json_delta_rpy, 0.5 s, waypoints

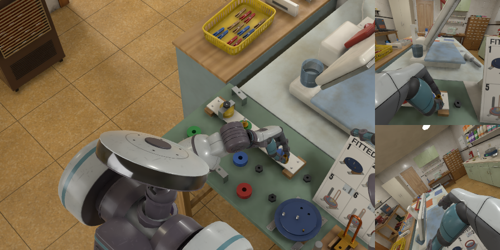R 619 -284 1386, 43 77 -47, 87 -50 -2, 119, tips 21 -14 152, 30 130 154, 6 130 155. L 651 7 906, 14 -54 -83, -97 -25 0, 2, tips 21 -40 153, 25 -69 155, 9 -55 79. Camera -258 -520 2547, 39 44 -81, 68 -73 -6

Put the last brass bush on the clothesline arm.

{"right": {"position": {"x": -0.5, "y": -0.3, "z": 0.1}, "thumb": {"thumb_x": -0.1, "thumb_y": 0.0, "thumb_z": 0.0}}, "left": {"position": {"x": 36.3, "y": 35.8, "z": 22.2}, "rotation": {"roll": 0.2, "pitch": 0.2, "yaw": -1.5}, "grip": 0.00, "thumb": {"thumb_x": 2.1, "thumb_y": -16.6, "thumb_z": -5.4}, "index": {"index_x": 2.7, "index_y": 16.7, "index_z": -6.1}, "middle": {"middle_x": 0.0, "middle_y": 0.0, "middle_z": -0.1}}}
